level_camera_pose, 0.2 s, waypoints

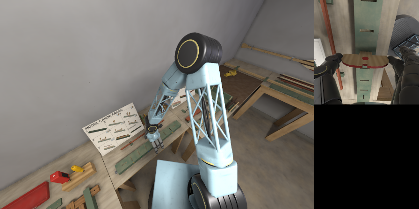R -39 857 365, -1 100 1, 62 1 -78, 123, tips 0 -77 176, 30 95 176, 0 69 178, -30 95 176. Base. Camera 952, 0 74 67, 100 0 0
R490714341499600501562501422123t500500500i500500500m500500500r500500500 B500500500

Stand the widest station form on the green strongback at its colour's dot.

R490715341499600500562501422108t500526503m500464499
